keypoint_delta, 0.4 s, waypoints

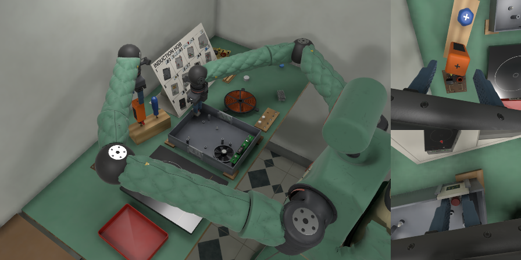R 16 1230 1226, 0 100 0, 56 0 83, 21. L -243 1036 1104, 0 100 0, 62 0 -79, 64. Base. Camera 1289, 0 75 66, 100 0 0

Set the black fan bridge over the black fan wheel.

R513448518498499498503499505 L500500499500500501501500502 B500500500
